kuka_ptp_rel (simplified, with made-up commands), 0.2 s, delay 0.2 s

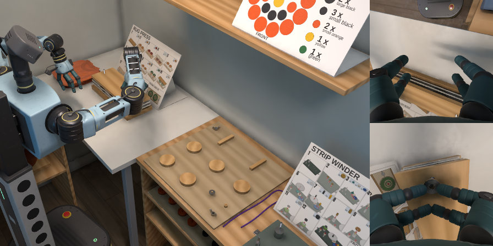R joints 86 10 -78 64 82 -98 -107, 552 -35 103, 0 0 -100, -94 35 0, 12, tips 19 -13 109, 19 15 109, -19 7 108, -19 -6 108. L joints 95 73 -78 136 -71 83 155, 339 164 161, 3 -31 -95, 1 95 -31, 77, tips 19 47 131, 19 -47 131, -19 -47 131, -19 48 131. Torso joints 608. Base. Camera -531 -1308 1257, 59 51 -63, 66 -75 1

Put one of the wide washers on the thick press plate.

R: PTP_REL {A1 -0.14, A2 -0.03, A3 -0.04, A4 0.04, A5 -0.09, A6 0.11, A7 0.05}
R: GRIP(0.0)
R: SET_index({index_x 0.0, index_y 0.0, index_z -1.3})
L: GRIP(77.6)
